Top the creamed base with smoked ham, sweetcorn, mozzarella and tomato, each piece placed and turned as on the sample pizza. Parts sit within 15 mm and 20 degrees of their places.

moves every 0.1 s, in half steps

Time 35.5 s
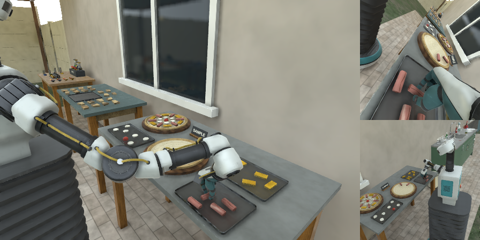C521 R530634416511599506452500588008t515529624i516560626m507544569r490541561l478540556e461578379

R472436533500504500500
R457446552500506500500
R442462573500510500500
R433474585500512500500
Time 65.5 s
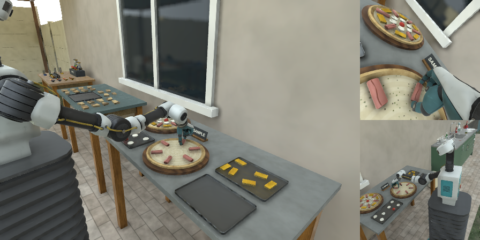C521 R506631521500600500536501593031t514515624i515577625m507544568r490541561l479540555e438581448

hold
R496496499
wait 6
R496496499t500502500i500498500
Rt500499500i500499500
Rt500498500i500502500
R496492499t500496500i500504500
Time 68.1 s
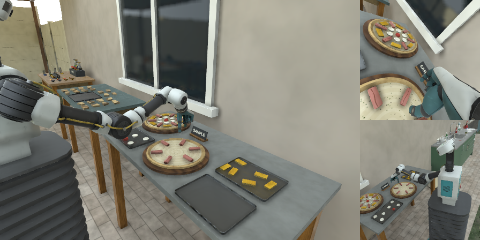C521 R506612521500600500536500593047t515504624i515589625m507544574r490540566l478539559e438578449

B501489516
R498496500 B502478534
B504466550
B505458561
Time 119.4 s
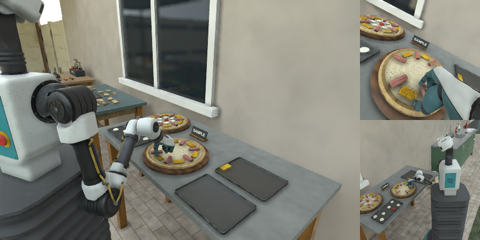C521 R481627478484597519576500565025t515519624i515573625m507544570r490541563l478540557e439623393

R556468497492468492500r500500502
R561478496492464492500r500500502
R563488496492462490500r500500502l500500501
R563490496492462490500
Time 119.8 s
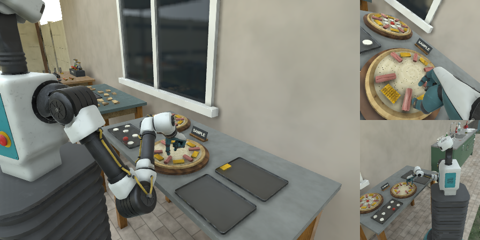C521 R495622476487599508556500583021t515522624i515572625m507543573r490540565l479539559e469611382

R561492496494462488500m500500501
R563494496494462488500
R563498494496462489500
R565496494497462487500
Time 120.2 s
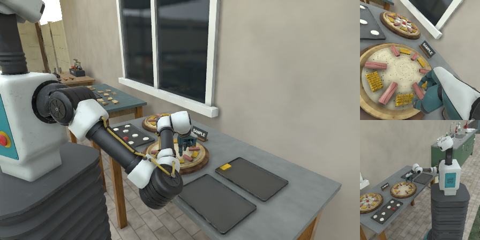C521 R508622475493600502533500594021t515522624i515572625m507543574r490540566l478539560e489592373

R563496494497462487500
R563498494497462487500
R561498496499462487500
R557498495499464487500
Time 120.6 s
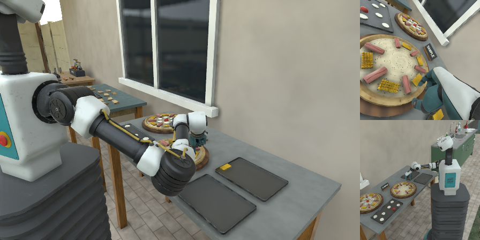C521 R521622473502600500507500600021t515522624i515572625m507543574r490540566l478539560e498579372

R555496494501466488500
R551496493501468488500
R551496493503468488500
R549500493500470490500
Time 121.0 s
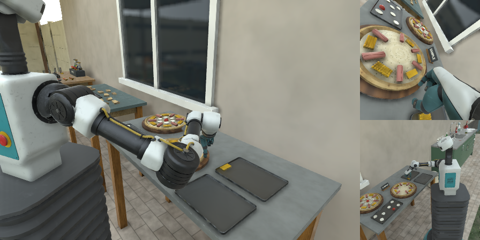C521 R532622472510600502485500599021t515522624i515572625m507543574r490540566l478539560e500575374

R551502493500470490500
R549504493502470490500
R549506493505468489500
R549508491505468489500
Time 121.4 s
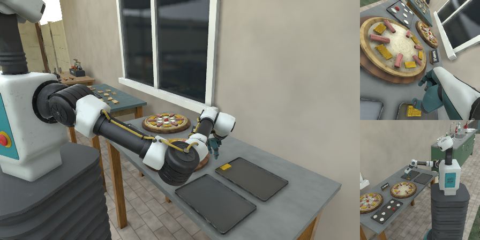C521 R541623470515599505468500595021t515522624i515572625m507543574r490540566l478539560e501577379

R549512491505470489500
R549514493504470491500
R543516493502474492500
R534514496502478492500
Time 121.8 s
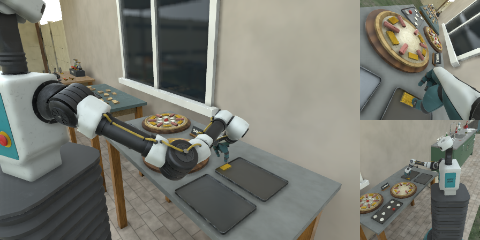C521 R552627469519597512448500585021t515522624i515572625m507543574r490540566l478539560e500580388

R526510494502482492500
R518508494503486495500
R511504496
R505502497500496498500
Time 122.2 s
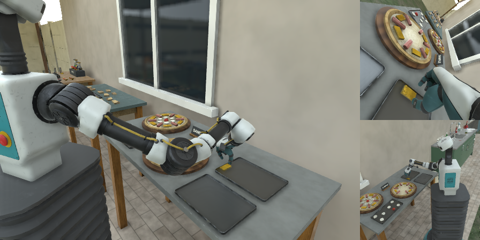C521 R556629468521597515441500581021t515522624i515572625m507543574r490540566l478539560e500581394

R500496498
hold
hold
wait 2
R497496497
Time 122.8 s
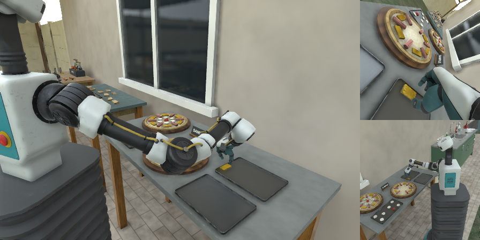C521 R557629468521597515441500580021t515522624i515572625m507543574r490540566l478539560e500581395

R495494497
hold
hold
hold
R499514498
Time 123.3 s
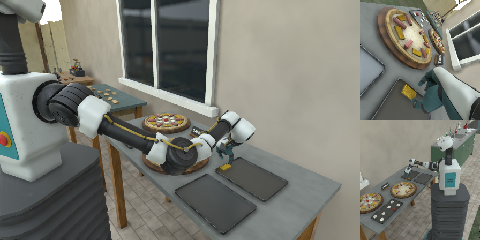C521 R556629468521597515441500580021t515522624i515572625m507543574r490540566l478539560e500581394

R501530496
R499536498
R499524498
R505512489
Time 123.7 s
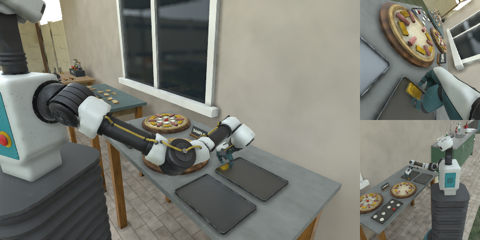C521 R557634468521597515441500580021t515522624i515572625m507543574r490540566l478539560e499583396

R511500480500500500500
R511496480
R508496485
R499498494
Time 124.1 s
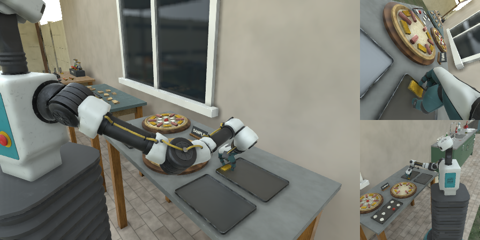C521 R559636465521597515441500580023t515522624i515575626m507543574r490540566l478539560e500582396

R493498503i500495499
R490502506i500495499
R493506503t500504500i500499500
R496508499i500501500
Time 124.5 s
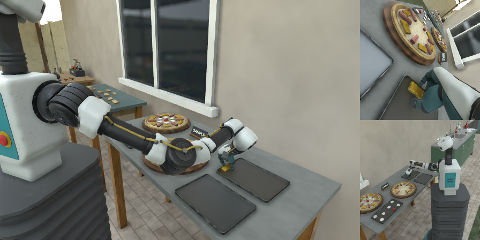C521 R558636465521597515441500580020t515523624i515571625m507543574r490540566l478539560e499582396

R497508497t500504500
Rt500504500
Rt500504500
Rt500504500i501502501
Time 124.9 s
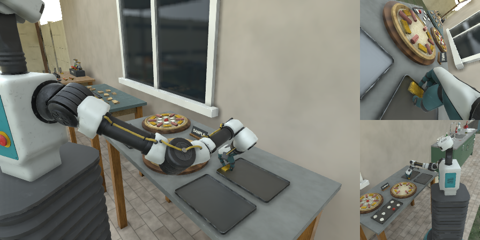C521 R558636465521596516441499580015t515528624i515571625m507543574r490540566l478539560e499582396

Rt500503500
Rt499503500i500502501
Rt499503500
Rt500503500
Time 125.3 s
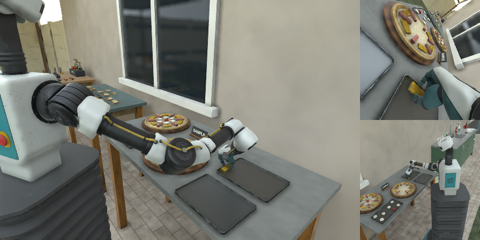C521 R558636465521596516441499580011t515531624i515571625m507543574r490540566l478539560e499582396

Rt500495500i500500501
R496502499t501477500i501513500
R498496500t500475500i501520500
R496490501i501522500
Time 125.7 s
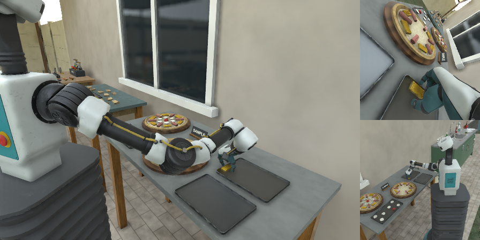C521 R558637465521597516441500580034t515514625i515583625m507543574r490540566l478539560e499582396

R498480501i501508500
R496470499500502500500t500497500i500498500
R496462499500504502500i499495500
R496464501497514503500
